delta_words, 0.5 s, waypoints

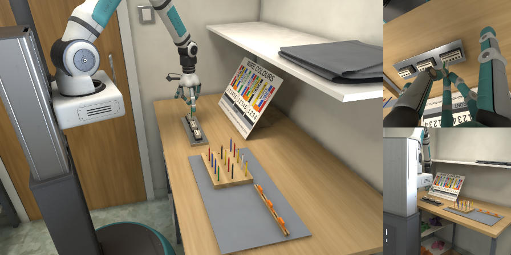R -26 506 1190, 0 100 0, 89 0 46, 0, tips 0 -8 146, 96 -31 142, 6 7 147, -4 5 147, -89 -29 145. Base. Camera 630, -2 48 88, 100 4 0

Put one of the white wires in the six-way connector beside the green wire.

R down 5 tipaway 0t500507496i500500500m495490494r504495496l500500500 B500499500
